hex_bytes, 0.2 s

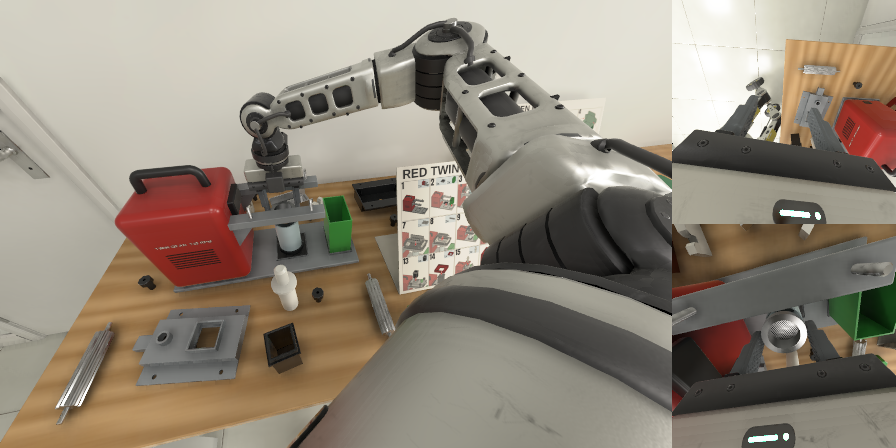R -126 350 404, 0 100 0, 98 0 19, 58. L -451 153 -29, 0 100 0, -3 0 100, 70. Base. Head -42 45. Camera 511, 0 71 71, 100 0 0

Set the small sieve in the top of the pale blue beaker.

80980E82A8008008008F68008008008008008005D4800800800800800
